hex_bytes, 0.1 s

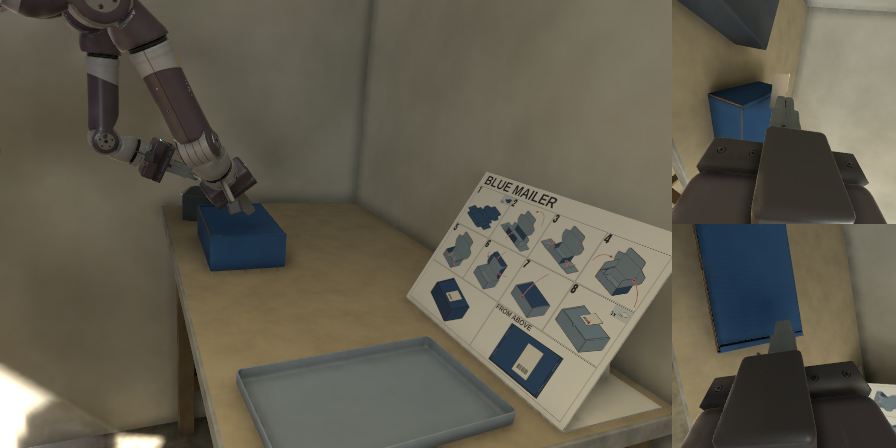R -169 293 1055, 28 66 70, 74 -61 27, 0. L -344 280 1277, 79 40 46, 38 -92 12, 0. Base. Camera 1235, 2 29 96, 100 -8 0

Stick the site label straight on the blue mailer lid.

7B1855888800800800FFF6A480E8007C28637E1FFF800800800
